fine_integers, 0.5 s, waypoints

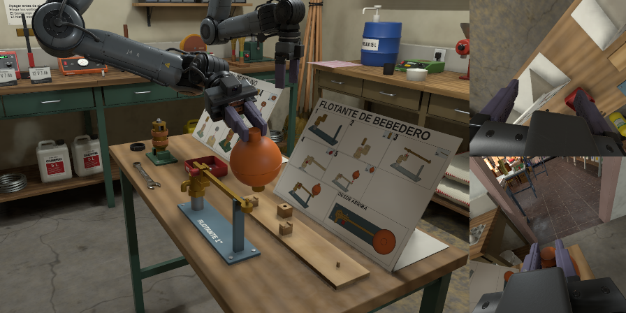R 440 -376 297, 78 -50 -37, -59 -79 -16, 26. L 272 170 283, 0 0 -100, 0 -100 0, 94. Base. Camera 762 -988 510, -47 80 -36, 86 51 0
44017,-37605,29703,22654,-8848,16184,2639,27211,17006,28294,31410,-1,-2,9400,0,0,0

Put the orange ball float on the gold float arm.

42728,-37093,29825,21810,-5823,16815,0,27183,17034,28270,31416,0,-1,9400,-8,19,7
